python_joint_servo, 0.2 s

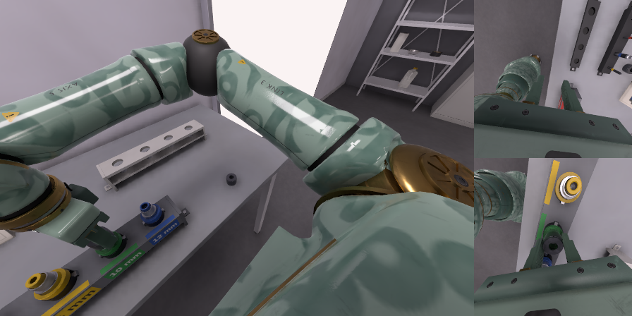R joints 115 4 -97 98 -107 99 -58, 406 53 991, 0 0 -100, 87 49 0, 35. L joints 151 95 -114 133 -132 146 -110, 308 399 1052, 0 0 -100, 100 -6 0, 35. Torso joints 276. Base. Head -46 46. Camera 148 -58 1312, 49 -50 -72, -72 -70 0
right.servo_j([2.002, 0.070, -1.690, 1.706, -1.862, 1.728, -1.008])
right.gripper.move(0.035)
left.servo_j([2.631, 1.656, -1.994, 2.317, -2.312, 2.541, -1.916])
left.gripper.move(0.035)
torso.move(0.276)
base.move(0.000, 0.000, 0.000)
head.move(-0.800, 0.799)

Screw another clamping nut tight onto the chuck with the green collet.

right.servo_j([1.977, 0.075, -1.658, 1.709, -1.905, 1.773, -0.532])
right.gripper.move(0.000)
left.servo_j([2.633, 1.654, -1.990, 2.317, -2.312, 2.548, -1.918])
torso.move(0.275)
